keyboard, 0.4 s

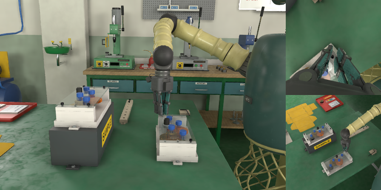R 85 328 1033, 0 100 0, 85 0 52, 16. Base. Camera 1271, 0 25 97, 100 -2 0

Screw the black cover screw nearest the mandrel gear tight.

> a4 s6 q44
